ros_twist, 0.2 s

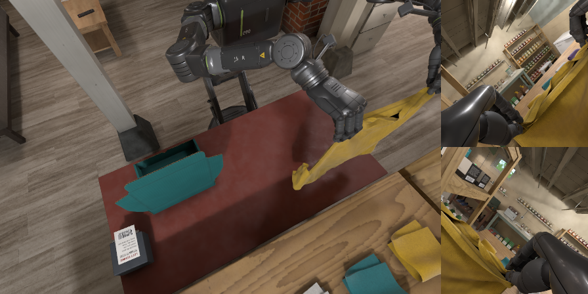R 691 -136 485, 45 12 -88, 85 23 47, 0, tips 15 38 125, 21 50 125, 4 48 126, -13 47 122, -27 49 109. L 694 137 487, 41 -22 -88, -78 42 -47, 0, tips 13 -39 125, 21 -51 126, 2 -49 125, -13 -47 121, -28 -49 109. Base. Camera 822 -502 932, -45 18 -88, 44 89 -5

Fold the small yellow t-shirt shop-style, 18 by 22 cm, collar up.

right_twist: {linear: {x: 0.000, y: 0.000, z: 0.000}, angular: {x: 0.00, y: 0.00, z: 0.00}}
right_gripper: {position: 0.000}
right_thumb: {thumb_x: 0.000, thumb_y: 0.000, thumb_z: 0.000}
right_index: {index_x: 0.000, index_y: 0.000, index_z: 0.000}
right_middle: {middle_x: 0.000, middle_y: 0.000, middle_z: 0.000}
right_ring: {ring_x: 0.000, ring_y: 0.000, ring_z: 0.000}
right_little: {little_x: 0.000, little_y: 0.000, little_z: 0.000}
left_twist: {linear: {x: 0.000, y: 0.000, z: 0.000}, angular: {x: 0.00, y: 0.00, z: 0.00}}
left_gripper: {position: 0.000}
left_thumb: {thumb_x: 0.000, thumb_y: 0.000, thumb_z: 0.000}
left_index: {index_x: 0.000, index_y: 0.000, index_z: 0.000}
left_middle: {middle_x: 0.000, middle_y: 0.000, middle_z: 0.000}
left_ring: {ring_x: 0.000, ring_y: 0.000, ring_z: 0.000}
left_little: {little_x: 0.000, little_y: 0.000, little_z: 0.000}
cmd_vel: {linear: {x: 0.000, y: 0.000}, angular: {z: 0.00}}
